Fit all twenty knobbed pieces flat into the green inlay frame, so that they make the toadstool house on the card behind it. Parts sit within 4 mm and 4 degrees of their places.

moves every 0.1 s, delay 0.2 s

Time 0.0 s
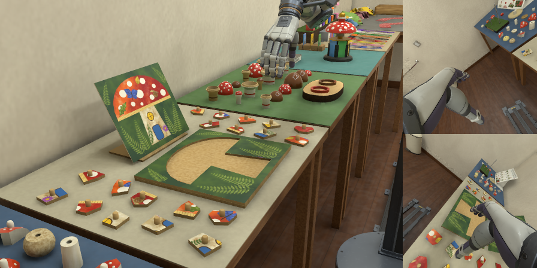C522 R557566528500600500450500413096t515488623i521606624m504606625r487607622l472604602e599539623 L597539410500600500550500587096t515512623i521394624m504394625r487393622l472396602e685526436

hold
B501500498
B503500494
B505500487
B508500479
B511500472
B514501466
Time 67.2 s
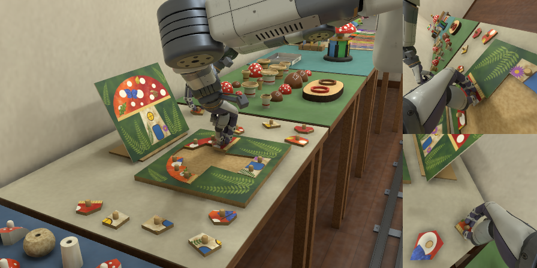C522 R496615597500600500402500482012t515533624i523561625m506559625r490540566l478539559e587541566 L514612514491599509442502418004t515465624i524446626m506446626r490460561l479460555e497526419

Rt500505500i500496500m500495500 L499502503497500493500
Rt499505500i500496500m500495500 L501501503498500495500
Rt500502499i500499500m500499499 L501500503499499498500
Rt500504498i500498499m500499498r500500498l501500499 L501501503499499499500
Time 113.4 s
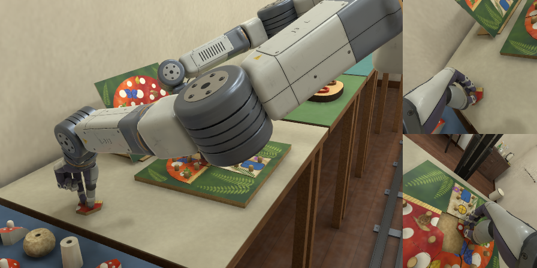C522 R503613492499600496579499439004t515535624i524555626m506555625r491541561l479540555e552535528 L438615445500600500550500414007t515466625i524446626m506442626r490460566l479461559e507543372

Lt500494499m500503499r500500497
Li499501500l500500497
Lr500500497
Lm500503499r500499498l500499498
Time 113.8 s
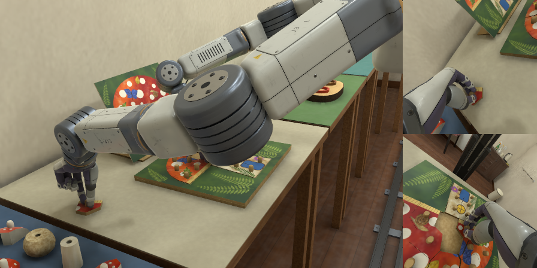C522 R503613491499600497579498438004t515535624i524555626m506555625r491541561l479540555e552536527 L438615445500600500550500414005t516464624i523446625m506442626r490460564l479461558e507543372

Rt500502500i500499500m500499500 L500497500r500499498
Rt500501500i500501500m500501500 L500492500
Rt500498500i500502500m500502500 L503485503500503500500
Rt500496500i500504500m500505500 L509479508500508501500
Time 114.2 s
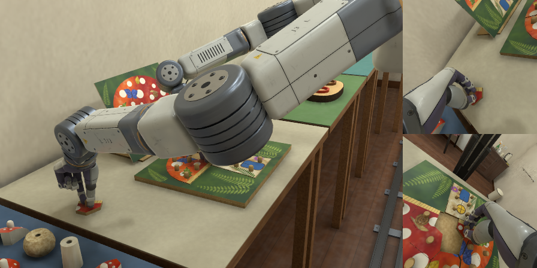C522 R503613491499600497579499438005t515535624i524555626m506555625r491541561l479540555e552536527 L438614445500600500550500414004t516464625i523446625m507442626r490459561l478460555e507542372

R500498500t500489500i500513500m500513500r500500501l500500501 L519478516500516501500
R500492501t500487500i500514500m500515500r500500502l500499502 L530481524499524502500
R500486505500502500500t500492500m500511500r500499503l500499504 L539486531499531502500
R502483513500505500500m500504500r500499503l501499503 L545491537499537503500
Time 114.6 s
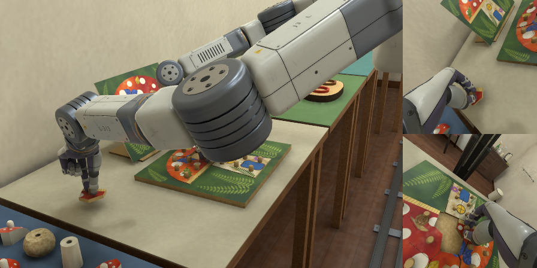C522 R503613491499600497579499438020t515528624i524563626m506564625r491541561l478540555e552535528 L443607449499600500537500407004t516464625i523446625m507442626r490459561l478460555e507540370

R504483525500511500500l500500502 L548496540498540503500e493502521
R505485539500517499500r500500502l500500501 L549498541498540503500e491502527
R507488551500522499500l500500501 L550499542497541502500
R509493559500525499500e531495549 L550500541497541502500
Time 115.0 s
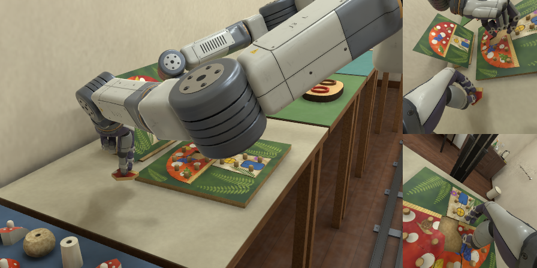C522 R503607496499600497574499433033t515522624i524571626m506571625r491540564l479539558e554533536 L459603462494600499493499400004t516464625i523446625m507442626r490459561l478460555e505541375

R509496564500528499500e536494547 L550500541496541503500
R509499566500529499500e536496541 L550500541495541503500
R510500565500529499500e535498535 L549500541495541503500
R510500564500528499500e535497530 L549501540495540503500
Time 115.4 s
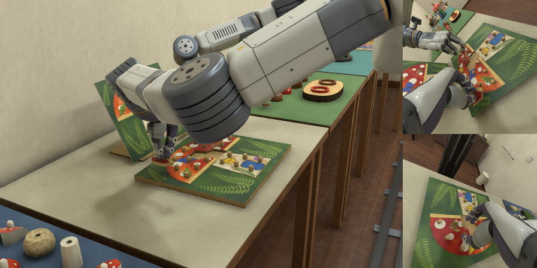C522 R507603522499600498542498409033t515522624i524571626m506571625r491540565l479539559e570531559 L481603480489599499434492425004t516464625i523446625m507442626r490459561l478460555e501542395

R509500564501528500500e533497526 L546501537495537503500
R509500565501528500500r499500501e531497522 L541501533494533502500
R509500564501528500500e528498518 L531504525495526502500
R509500564501528500500e526498515 L522507518497518501500t499496498i500500499m499504498
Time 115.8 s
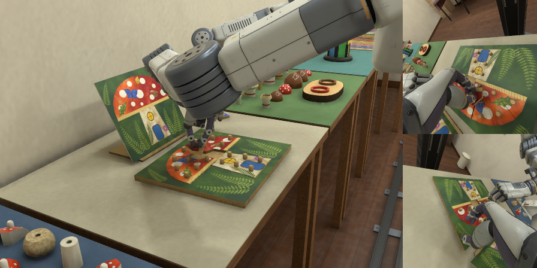C522 R511603548500600498503498400033t515522624i524571626m506571625r491540565l479539559e584530570 L500604496484599500405485471004t516464625i523446625m507442626r490459561l478460555e503541418

R509501561501527500500e521496513 L513509510498510500500
R508501553501523500500 L506509505499505500500
R506502541501518500500 L502509502
R504504529500513500500 L501507500
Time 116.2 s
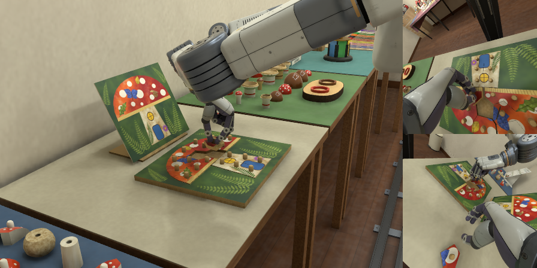C522 R514603574500600499466499406033t515522624i524571626m506571625r490540566l478539559e592528575 L509606503483599499402483494004t515464624i523446625m506443625r490459561l478460555e506541428

R502505516500507500500 L500505500
R500505507501503500500
R500505502501501500500
R500505500
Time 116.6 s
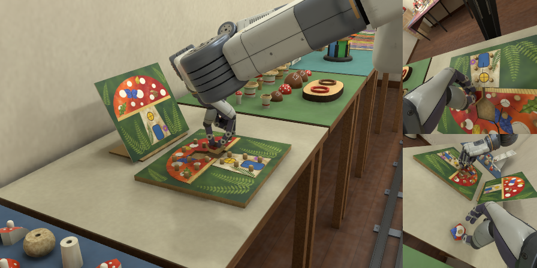C522 R516605584500600499451499413033t515522624i524571626m506571625r490540566l478539559e593529575 L509609503483598499402483495004t515464624i523446624m506443625r490459561l478460555e507542429

R500504500
hold
R500501500
hold
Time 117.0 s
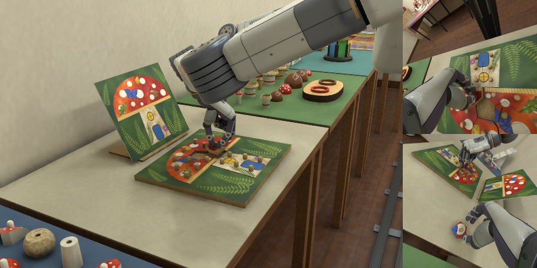C522 R516607585500600500450500413033t515522624i524571626m506571625r490540566l478539559e593530575 L509609503483598499402483495004t515464624i523446624m506443625r490459561l478460555e507542429

Lt498497499i500501500
hold
hold
R500509500t500505500i500494500m500495500 L498500499500503499500t500496500
R500518500 L497501499499505497500
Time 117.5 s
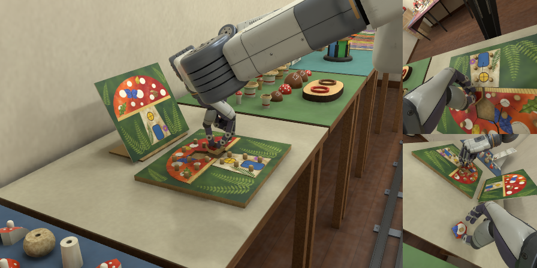C522 R516607585500600500451500413033t515522624i524571626m506571625r490540566l478539559e593530575 L509609503483598499402483495004t514464624i523446625m506443625r490459561l478460555e507542429

R500521500i500494500m500495500 L498503499
R499516500t500504500i500494500m500495500 L499506500
R500510500t500504500i500494500m500495500 L501506500500501500500
R500505500t500504500i500494500m500495500 L502504500
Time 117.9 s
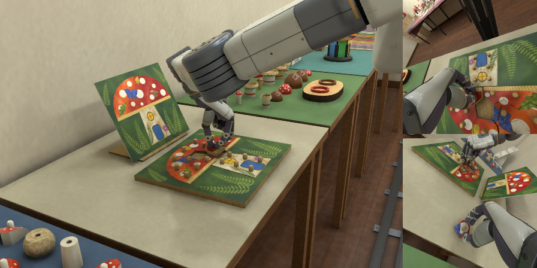C522 R516613585500600500451500413023t515527624i524565626m506565625r490540566l478539559e589534572 L508610503485599499401485500004t515464625i523447625m506443625r490459561l478460555e507542430

R500502501t500504500i500494500m500495500 L503502500
Rt500504500i500494500m500495500 L503502501
Rt500504500i500493500m500495500 L501502501500500496500
Rt500504500i500494499m500495500 L499503500500500492500
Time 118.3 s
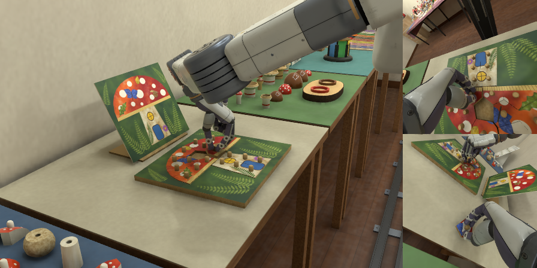C522 R516615585500600500451500413013t515531624i524558626m506560625r490540566l478539559e589535571 L509611503485599499401485501004t515464625i523447625m506443625r490459561l478460555e508543431

Rt500505500m500495500 L498503499501500490500
Rt500503499i499497499m500499499 L497504500501500490500
Rt500505498m500498498r500501498l500500498 L498503501500500492500
Rr500500497 L499502501500500494500
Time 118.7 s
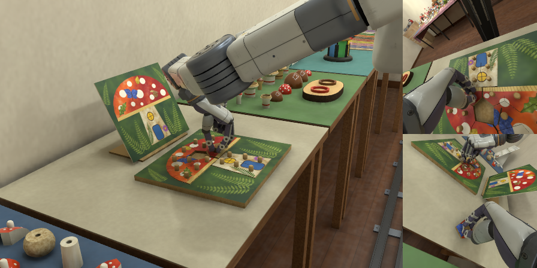C522 R516615585500600500451500413004t515534625i524552626m506555626r490540566l478539559e588535571 L509612503496600500400496500004t515464625i523447625m506443625r490459561l478460555e510544434

Rt500506499i499496499m500496499l501500497 L500501501500499497500
Rr500500497 L500501500
hold
Rr500501498l500501498
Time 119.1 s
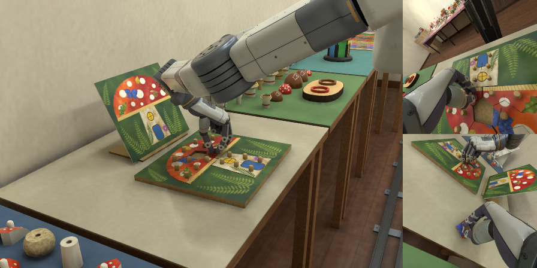C522 R516615585500600500451500413004t515534625i524552626m507555626r490540563l479539557e588535571 L509613503503600500400503500004t515464625i523447625m506443625r490459561l478460555e511544436

hold
hold
R500495500 Lt499498499m500501500
R500489499500501499500 Lt500499500m500500501
R499482495500505500500 Lt500502500i500498500m500498500
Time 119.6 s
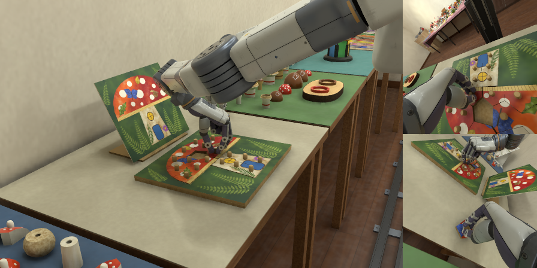C522 R516615585500600500451500413004t515534625i524551626m507555626r490541561l478540555e589535571 L509613503503600500400503500004t515464625i523447625m506443625r490459561l478460555e511544436

R497478489500511501500e527485518 L500500500t500504500i500495500m500496499
R496479479500520501500e535483521 L500495500t500511499i501488500m500489499r500500501l500500501
R494483470499527502500 L500489499500499500500t500515500i500485501m500487500r500500502l500500502
R494490466499530502500 L496484494500497500500t500510500i500488501m500491501l501501503
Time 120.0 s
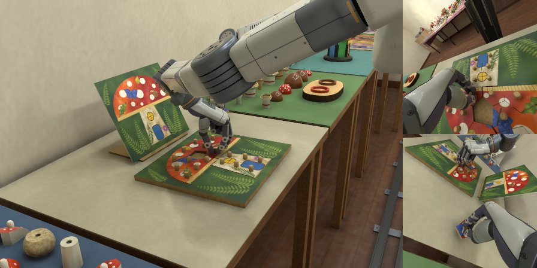C522 R515607582499600501442500419004t515534625i524551626m507555626r490541561l478540555e598529578 L509613503503600500400503500010t515467625i523443625m506440625r490459561l478460555e511544436

R493493466499531502500e521482511 L493482489500495500500t500504500m501496500r500500502
R493496468498528502500e509479508 L490482485500494500500r500500502l500500502
R494498473498523502500e502481505 L489486483500494500500t500499500r500500502
R495499478498520502500t501506498i500498499m499496498r500501499e496484503 L489491481500493500500l500500501
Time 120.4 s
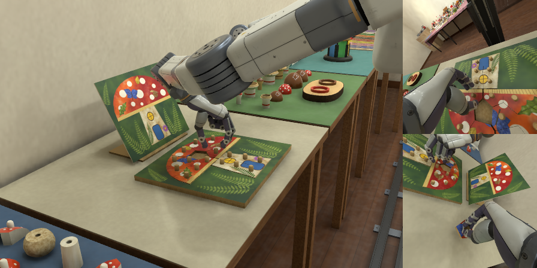C522 R513604571498600501417499445004t515534625i524551626m507555626r490541561l478540555e607525582 L507608501503600500400503496033t515478625i523430625m506429626r490459563l479461558e508543431

R496500482499518501500e493484502 L489494481500493500500r500501501e491497473
R496500481498517501500e493491500 L489494480500492500500r500501501
R496500479498518501500 L486492477499491500500
R495501476498521501500 L483490471499489500500
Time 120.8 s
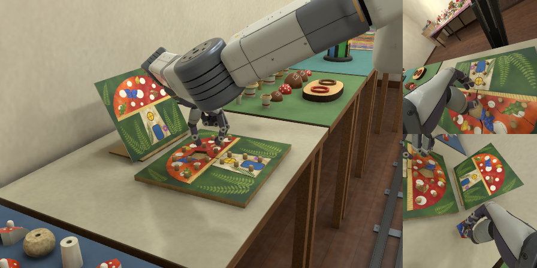C522 R510603560496600500404496474003t516535625i525551626m506555626r490541560l478540555e605517583 L502603493502600500401502485033t515477625i523430625m507429625r490459565l479461559e503542417

R494500474499524502500 L479487465500487501500
R493499473499526502500 L476486460500485501500
R491499467498532502500 L471484451500482500500
R490499460497538502500e475536479 L466482443500478500500e500487438
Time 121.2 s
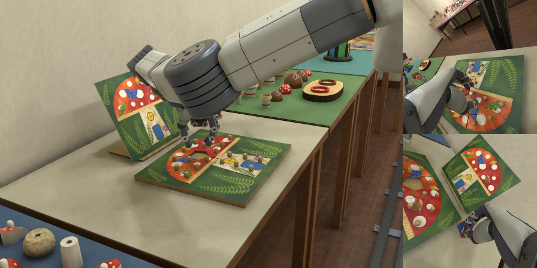C522 R508604550493600499400494503003t516535624i525551626m506555626r490541560l478540555e606527581 L495598481501600500405501469033t515477625i523430625m507429625r490460566l479461559e500540401

R489500455496541503500e464536471 L463484437500476500500e504484435
R489499454496542503500e457535464 L462487437500476501500
R490500455496541502500 L467494444500479500500
R491501455496541502500 L472498453500482500500
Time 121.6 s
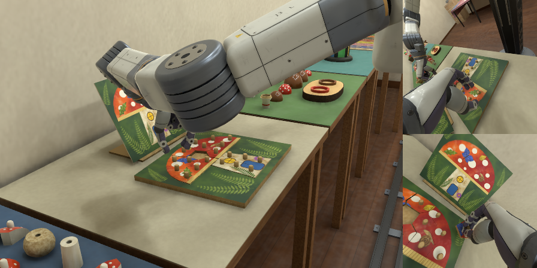C522 R504603534489599498415492553003t516535624i525551626m506555626r490541560l478540555e593541570 L481592458501600500419501442033t515477625i523430626m507429625r490460566l479461559e502535376

R490501455495541501500 L480500467499487500500
R490501455494541501500e458525438 L487500478499491501500
R491502459495537501500e465518442 L493500489
R493504466496531501500e474513449 L497500494500498500500
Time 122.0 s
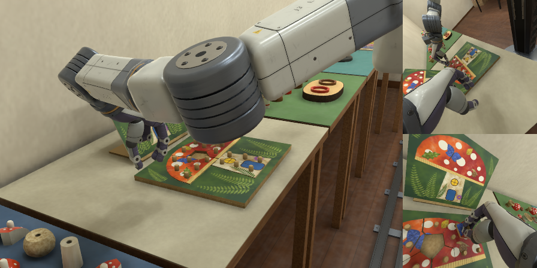C522 R501603518486599498451494587003t516535624i525551626m506555626r490541560l478540555e581551554 L472591441501600500433501426033t515477625i523430626m507429625r490460566l479461559e505533366

R495507475497522501500e483509461
R497509485498514500500 L500499500500500500500
R499510492499508500500
R499509496 L500501501
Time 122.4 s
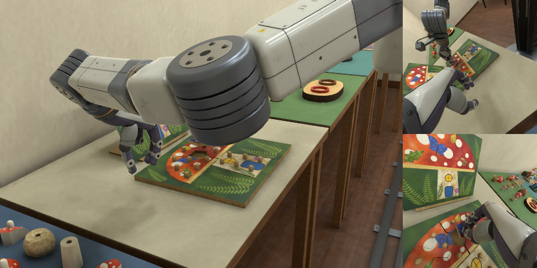C522 R498605503483599499495500600003t516535624i525551626m506555626r490541560l478540555e569558532 L470590438500600500436500423033t515477625i523430626m507429625r490460566l479461559e506532363

R500508499
R500506500499500500500
R500504500
hold
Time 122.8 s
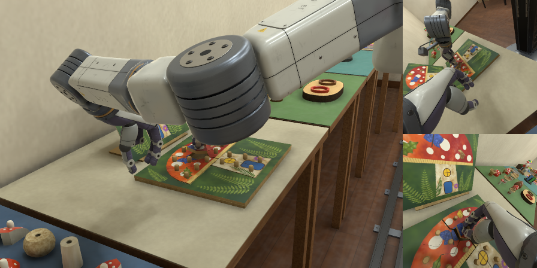C522 R497608502483599499500501600003t516535624i525551626m506555626r490541560l478540555e569559530 L470591438500600500436500423033t515477625i523430626m507429625r490460566l479461559e506532364

hold
hold
R499500500501494501500
R499501499501489501500
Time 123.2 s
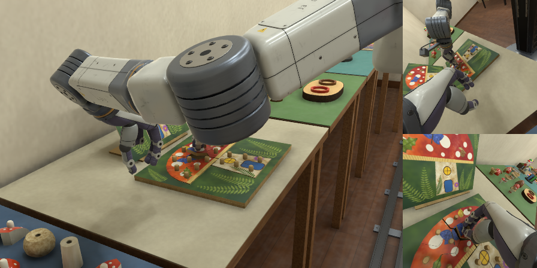C522 R497609502483599499501502600003t516535624i525551626m506555626r490541560l478540555e569559529 L470591438500600500436500423033t515477625i523430626m507429625r490460566l479461559e506532364

R500503500501491501500
R500505500
R500506500500499500500
R500505500
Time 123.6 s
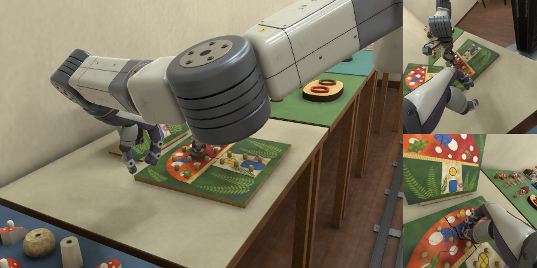C522 R497610502482598498490500600003t516535624i525551626m506555626r490541560l478540555e571559532 L470591438500600500436500423033t515477625i523430626m507429625r490460566l479461559e506532364

R503502500t499505498i499497499
R504501500500500499500
R502502500500500496500
R499503501500500492500
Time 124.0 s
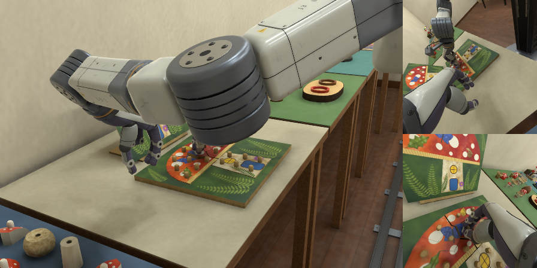C522 R498611502483599498490500599003t515535624i525551625m506555626r490541560l478540555e571560532 L470591438500600500436500423033t515477625i523430626m507429625r490460566l479461559e506532364

R497502500500500490500
R497503500500500490500
R497502499501500492500
R498502500501500494500
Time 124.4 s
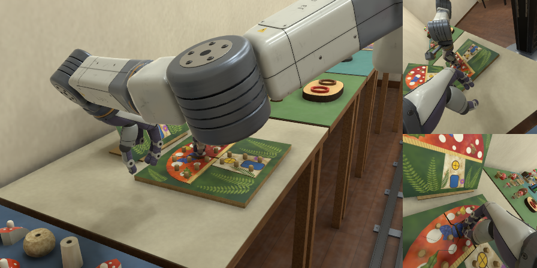C522 R498613502495600498490502599003t515535624i525550625m506555626r490541560l478540555e568558529 L470591438500600500436500423033t515477625i523430626m507429625r490460566l479461559e506532364

R498501500500501497500
hold
hold
hold
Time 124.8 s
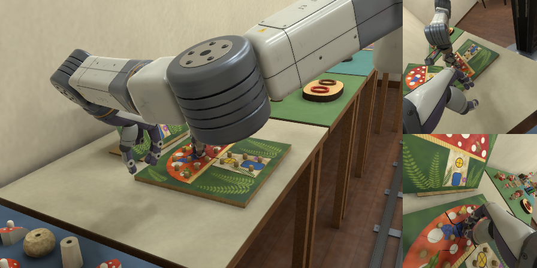C522 R497613502501600498491502600003t515535624i525550625m506554625r490541560l478540555e566557526 L470591438500600500436500423033t515477625i523430626m507429625r490460566l479461559e506532364

Rt500503499i499499500m500498499
Rt499500500i500499500m500499500
Rt500498500i500502500m500502500
Rt500496500i501506500m500505500
Rt500490500i500516500m500513500r500500501l500500501
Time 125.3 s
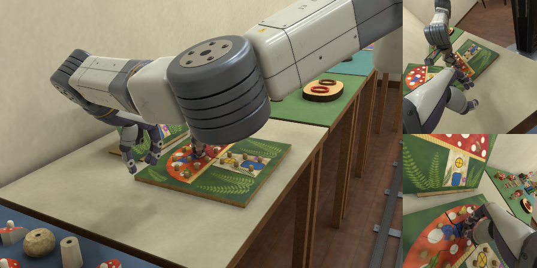C522 R497613502500600498491502600004t515534624i524550626m506554626r490541560l478540555e566557526 L470591438500600500436500423033t515477625i523430626m507429625r490460566l479461559e506532364

Rt500487500i500518500m500516499r500500502l500499502
Rt500493500i500515500m500511500r500500503l501498503
Ri499507500l501499503
Rr500500502
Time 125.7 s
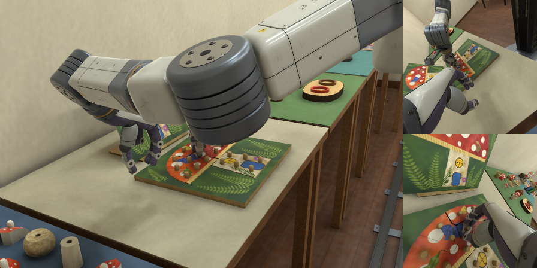C522 R497613502500600498491502600025t515525624i525563625m506566625r490541561l478540556e566557526 L470591438500600500436500423033t515477625i523430626m507429625r490460566l479461559e506532364

Rr500500502
Rl500500501
Rr500499501l500500501
R499497500r500499501
R499492500
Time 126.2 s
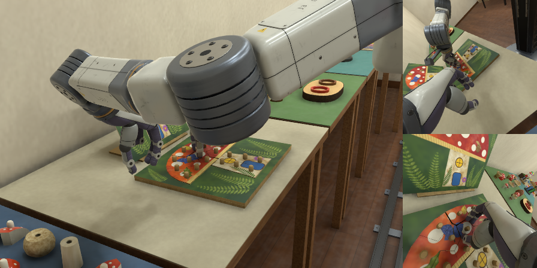C522 R497613502500600498491502600033t515522624i524570625m506571625r490541565l479539559e566557526 L470591438500600500436500423033t515477625i523430626m507429625r490460566l479461559e506532364

R503485504500499500500e499494511
R508479511500495500500
R516476523501490500500
R524478534500484501500
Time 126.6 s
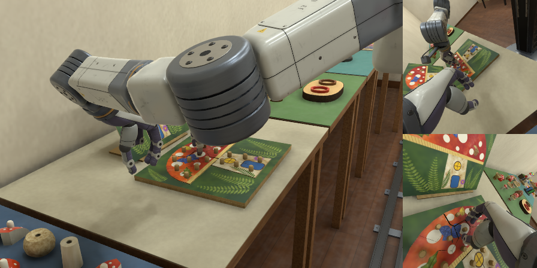C522 R498608503500600498488502599033t515522624i524570625m506571625r490540566l479539559e566556531 L470591438500600500436500423033t515477625i523430626m507429625r490460566l479461559e506532364

R532481544500480500500
R537481551500476500500e548482568
R540479555501474500500e556472570
R541478557501473500500e566466566
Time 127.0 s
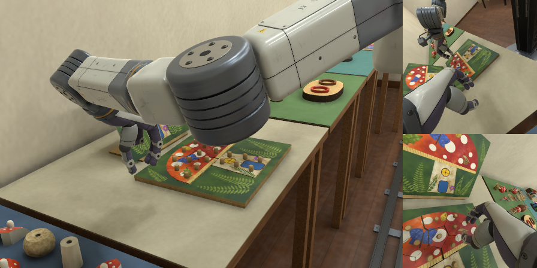C522 R510599520500600499463501593033t515522624i524570625m506571625r490540566l479539559e580552554 L470591438500600500436500423033t515477625i523430625m507429625r490460566l479461559e506532364

R541480556500473500500e573463557
R541484556500473500500e579458548
R539490553500475500500e577458535
R534496546500478500500e569461522
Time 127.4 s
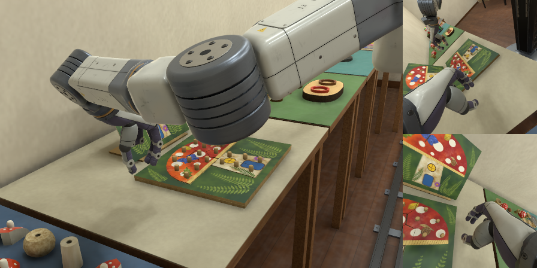C522 R524592540500600499434500575033t515522624i524570625m506571625r490540566l479539559e601541573 L470591438500600500436500423033t515477625i523430626m507429625r490460566l479461559e506532364

R526499537500483500500
R518500525500488500500
R510500515500493500500
R504501507
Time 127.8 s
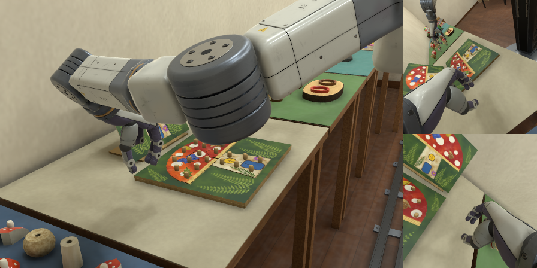C522 R538590558500600500415500552033t515522624i524570625m506571625r490540566l479539559e631524584 L470590438500600500436500423033t515477625i523430626m507429625r490460566l479461559e506532364

R501500503500499500500
hold
hold
hold
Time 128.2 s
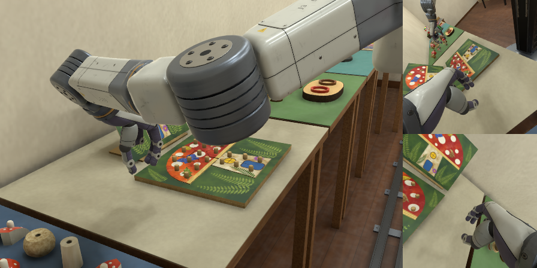C522 R539590560500600500413500549033t515522624i524570625m506571625r490540566l479539559e634523584 L470591438500600500436500423033t515477625i523430626m507429625r490460566l479461559e506532364

R500501500
hold
hold
hold
hold
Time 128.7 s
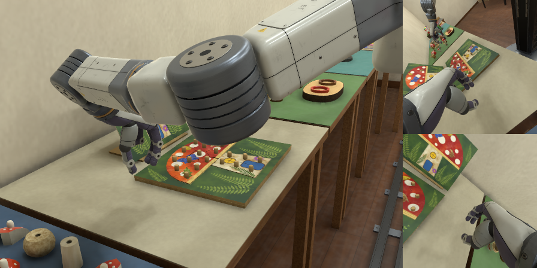C522 R539591560500600500413500549033t515522624i524570625m506571625r490540566l479539559e634522584 L470591438500600500436500423033t515477625i523430626m507429625r490460566l479461559e506532364

hold
hold
hold
hold
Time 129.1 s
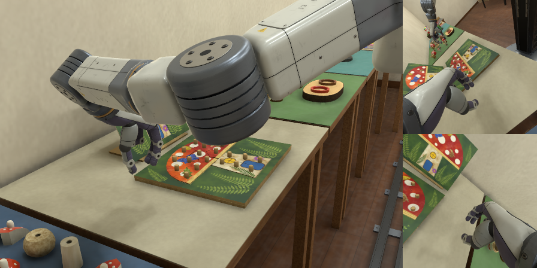C522 R539591560500600500413500549033t515522624i524570625m506571625r490540566l479539559e634523584 L470591438500600500436500423033t515477625i523430626m507429625r490460566l479461559e506532364

hold
hold
hold
hold
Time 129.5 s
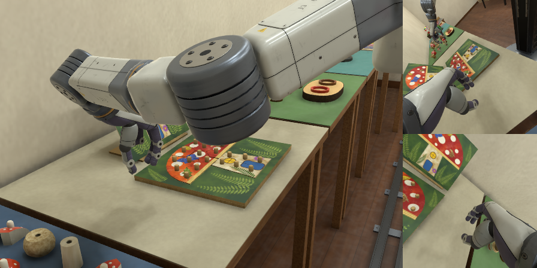C522 R539591560500600500413500549033t515522624i524570625m506571625r490540566l479539559e634523584 L470591438500600500436500423033t515477625i523430626m507429625r490460566l479461559e506532364

done
